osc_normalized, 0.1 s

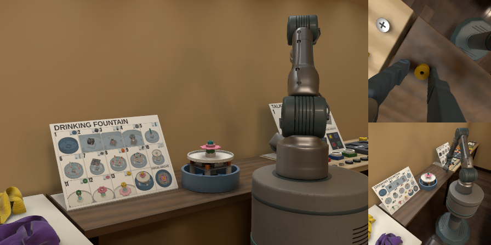R 314 -423 15, 0 1 -100, -17 98 1, 45. Base. Camera -619 1073 470, 73 -67 -14, -68 -74 -1

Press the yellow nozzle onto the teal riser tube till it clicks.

[0.000, 0.000, 0.000, -0.005, -0.003, 0.000, 0.01, 0.000, 0.000, 0.000]
